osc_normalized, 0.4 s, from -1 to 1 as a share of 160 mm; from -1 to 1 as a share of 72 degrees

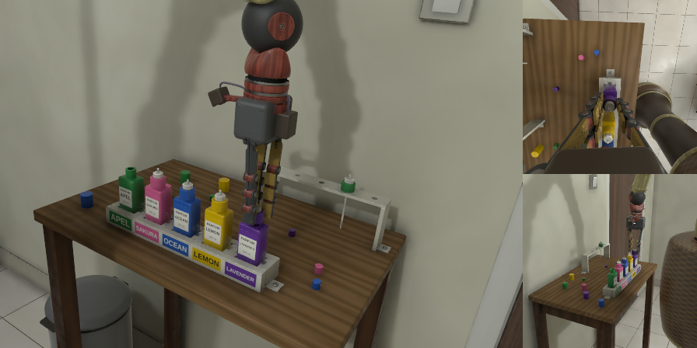R 531 -240 130, 1 0 -100, -94 -35 -1, 25. Base. Camera 110 -671 433, 65 66 -38, 73 -68 9

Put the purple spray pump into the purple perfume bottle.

[-0.004, 0.006, 0.000, 0.006, 0.004, -0.630, 0.78, 0.000, 0.000, 0.000]
